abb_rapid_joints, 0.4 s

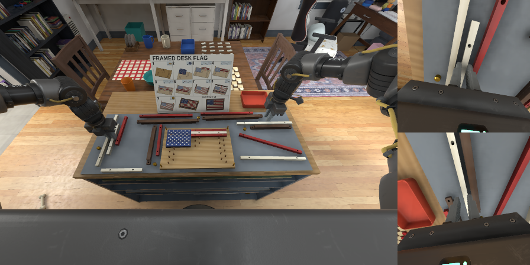R joints 96 33 -125 75 -60 13 43, 599 -356 69, 0 0 -100, -100 -1 0, 17. L joints 93 51 -122 93 -60 0 -46, 499 432 34, 0 0 -100, 5 -100 0, 12. Torso joints 794. Base. Head 0 56. Camera 121 0 638, 56 0 -83, 0 -100 0
T_ROB_R: MoveAbsJ [96.2,32.8,-125.1,74.8,-60.3,13.1,43.1], vmax, fine, tool0;
T_ROB_R: g_MoveTo 17.2;
T_ROB_L: MoveAbsJ [93.0,51.5,-122.3,93.2,-60.1,0.0,-46.0], vmax, fine, tool0;
T_ROB_L: g_MoveTo 12.2;
Set_torso [794.1];
Set_base [0.0,0.0,0.0];
Set_head [0.0,56.1];

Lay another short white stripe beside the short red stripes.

T_ROB_L: MoveAbsJ [95.7,51.9,-121.2,95.9,-63.3,0.5,-42.7], vmax, fine, tool0;
T_ROB_L: g_MoveTo 0.2;
